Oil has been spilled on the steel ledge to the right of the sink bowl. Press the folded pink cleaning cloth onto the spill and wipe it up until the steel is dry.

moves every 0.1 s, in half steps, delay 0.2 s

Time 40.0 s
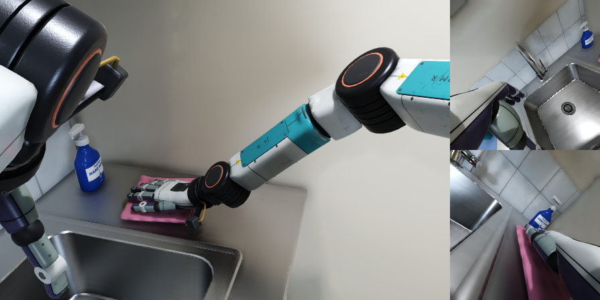C529 R456641420470594518419465547026t555604574i527640592m504650596r482641593l460621581e553554385 L448560309500600500596500470093t515510622i521397619m504395623r487394619l472398598e464530220

R494518500
R492518501i500497503
R492518501i500497504
R491518499i500496505
R491518499i500497504
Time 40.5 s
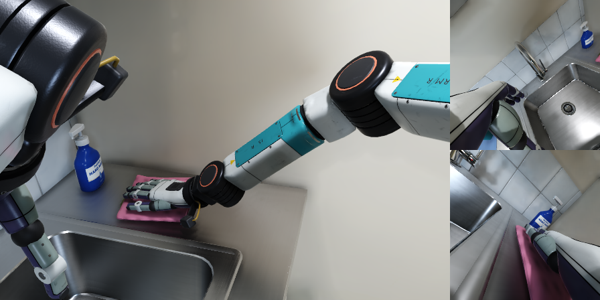C529 R454641420470594518419465547026t555604574i527640592m504650597r482641593l460621581e551555384 L448560309500600500596500470093t515510622i521397619m504395623r487394619l472398598e464530220

R493520498
R493520498i500497503
R491518499i500498503
R491518499i500497503m502492509
R491518499r501499502
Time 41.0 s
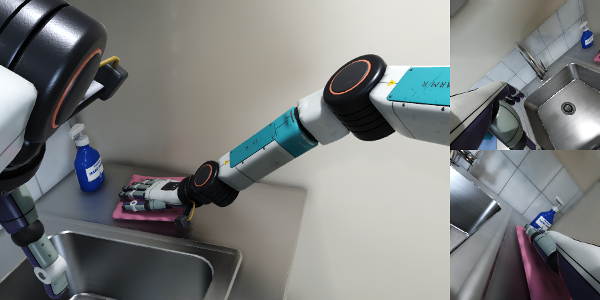C529 R451641421470594518419465547026t555604574i527640592m504650597r482641593l460621581e547556383 L448560309500600500596500470093t515510622i521397619m504395623r487394619l472398598e464530220

R492518501m502491509
R491518499m502492509
R491518499r501499501
R491518499m501492509r501498502
R491520499i500497503m501493507
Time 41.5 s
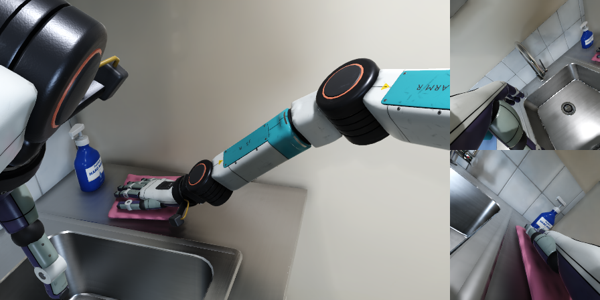C529 R448640422470594518419465547026t555604574i527640593m504650597r483642592l460621581e545557381 L448560309500600500596500470093t515510622i521397619m504395623r487394619l472398598e464530220

R489522500t499500501m501493507r500499502
R491518499t500500501r500498503
R493516498i500498503
R493516498r500498502
R491518499t501500500m500495505r500498503
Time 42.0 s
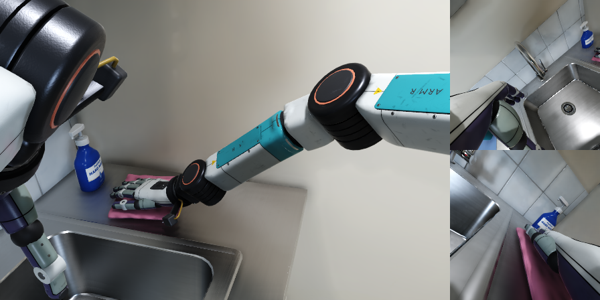C529 R445641422470594517419466547024t555604575i527638594m505648599r482642592l460621580e541558379 L448560309500600500596500470093t515510622i521397619m504395623r487394619l472398598e464530220

R489518500i500501499
R491518499t502499500i500501499
R491518499t499500500m500498502r501497503
Ri500502498m500499501r501497503l501499500
Ri500502498m500501500r501498502
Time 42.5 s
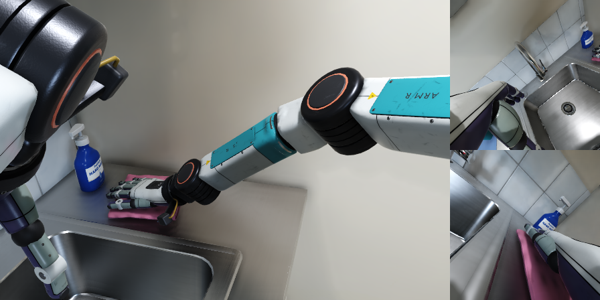C529 R443641423471594517418466547023t556604574i527638595m505646601r482642592l460621580e538559377 L448560309500600500596500470093t515510622i521397619m504395623r487394619l472398598e464530220

Rr501496504l501499501
Ri500501499m500500499l501497504
R503512497t499500502m500501499l501497503
R513514494r501496505l501498502
R525516491l501498502
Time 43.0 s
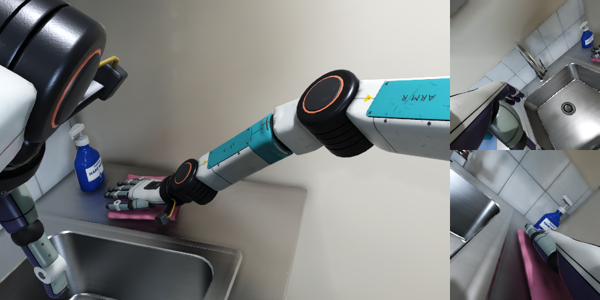C529 R442641423471594517418467547025t556604573i527640592m505649599r482642592l460620581e538559377 L448560309500600500596500470093t515510622i521397619m504395623r487394619l472398598e464530220

R544516487t499499502r501496505l500499502
R562516483m499500500
R574516481l500498503
R581518478t501498503m499498501
R584518475t500498503m500498501
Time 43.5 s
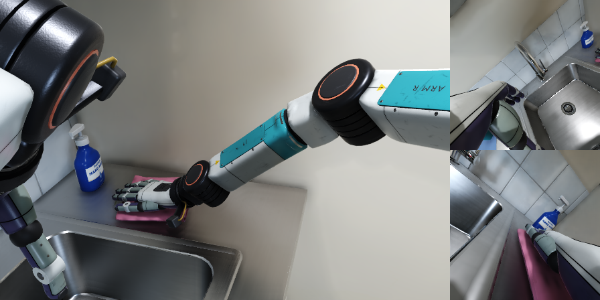C529 R451642420471594517418467546026t554605573i527641592m505650597r484643591l461620581e550555384 L448560309500600500596500470093t515510622i521397619m504395623r487394619l472398598e464530220

R584518475t501498503l500499502
R585518477i500498502r499494507
R583518477t501498503i500499501m500499501r498494507
R575516478t502497503m500500501l500498503
R564516482i500500499m500501500r498493508l500497503
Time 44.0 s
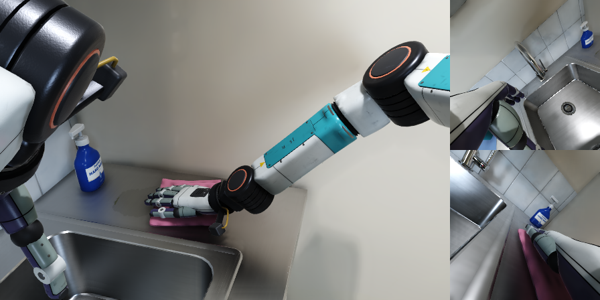C529 R472642414471594517418466546025t554605574i527640593m504649597r484644590l461620581e570552389 L448560309500600500596500470093t515510622i521397619m504395623r487394619l472398598e464530220

R547516488m500500501
R533518491t503498503m500501500r498493508l500498502
R521518495t504497503r498493509l499500500
Rt503498503i500500501
R510518499t503497503i500501500m500498502r498491510
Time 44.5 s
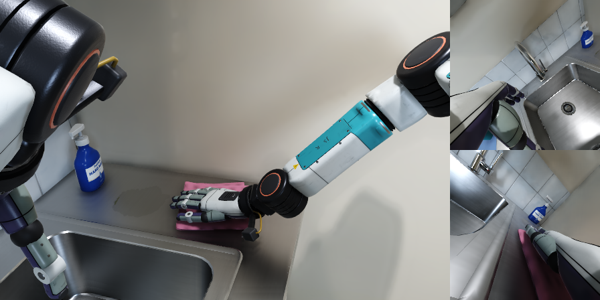C529 R483641410471594517418466546026t554604574i527640592m504650596r483643590l461620582e579551390 L448560309500600500596500470093t515510622i521397619m504395623r487394619l472398598e464530220

Rt504497503
R508514499t503497503m500499501r498491510
R510496499l500499500
R514478497t504497502i500500499r498491510l500500499
R523472494497498497500t505497501l500500499
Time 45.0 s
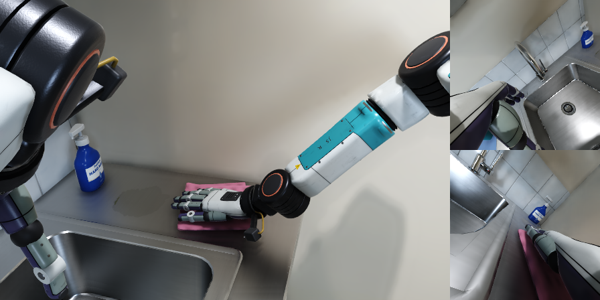C529 R483641410471594517418467546026t554604575i527641592m504650597r482643591l460620582e580550390 L448560309500600500596500470093t515510622i521397619m504395623r487394619l472398598e464530220

R539474491499494496500t500501498r500494506
R561484487499488498500t498502498r501503497l501500501
R579494483498486501500r501506494l501499502
R587500482498484501500t498501499r501506493l500500501
R581502483500484500500r501504495l500501499
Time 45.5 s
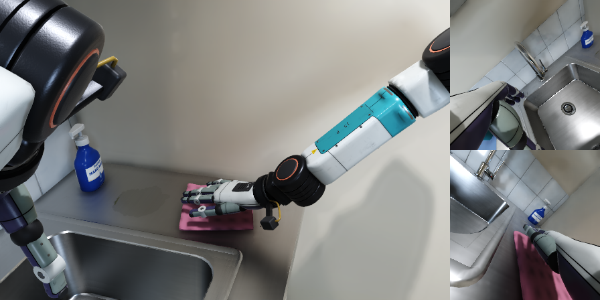C529 R495636408472595514414469541027t556603575i527641591m504650597r481636599l460620581e593544390 L448560309500600500596500470093t515510622i521397619m504395623r487394619l472398598e464530220

R563506487499488498500
R542508492497492499500
R521506495
hold
hold
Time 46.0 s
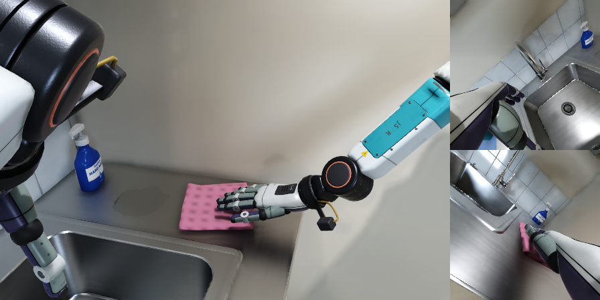C529 R511637404471595510410469532027t555603575i527641591m504650597r483641593l461620581e603539388 L448560309500600500596500470093t515510622i521397619m504395623r487394619l472398598e464530220

R500498500
R501500502 L501500502
R503504501
R505520502
R503536503
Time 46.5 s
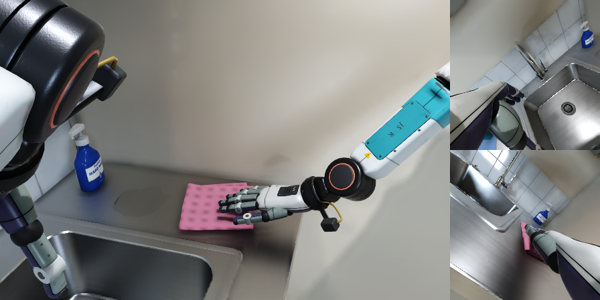C529 R511637404471595510410470532027t555603575i527641591m504650597r483641593l461621581e602539388 L448560309500600500596500470093t515510622i521397619m504395623r487394619l472398598e464530220

R503538503
R496534501
R479522505499504496500i499498502 L496502501
R460512507497506492500i499497504m499496506r499497504l500499502
R434512512495508491500m499495506r499497505l500498502 L497500503
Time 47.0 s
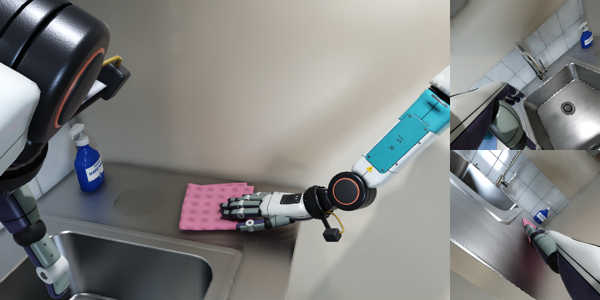C529 R511642404468594512412465532031t555603575i527644587m505654591r483645588l460621579e598543389 L449560308500600500596500470093t515510622i521397619m504395623r487394619l472398598e464530220

R418514514495510491500i500496505m499495507r500496505
R408514515495512491500i500495506m500494507r500495506l500499501 L499500503
R402516517495514491500i500494507m500493508l500498502
R398516516495514491500m500493508r501495507
R400516516495512491500t502500500i500494508m501493508l500498502
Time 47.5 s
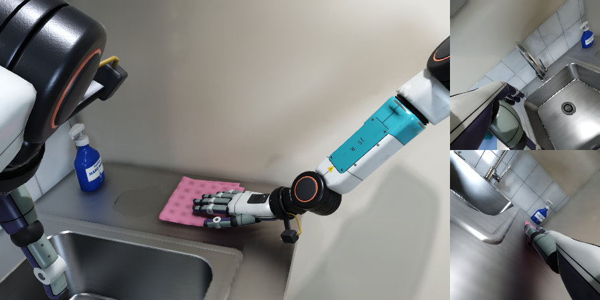C529 R491642408469594515415465540029t555603575i526643589m504653593r481644590l460621580e583550390 L449560308500600500596500471093t515510622i521397619m504395623r487394619l472398598e464530220

R405518514495512491500t500501500i501493508m501491510r502494507l500498502
R417518512495510491500i501494506m501491511r501496505l500499502 L496502501
R437518507494508489500i501494507m501491511r501496505
R457520504494504489500i501494507m502492509r501495505l500500501
R477520502t501500500i501496505r501497504l500501499 L499500503
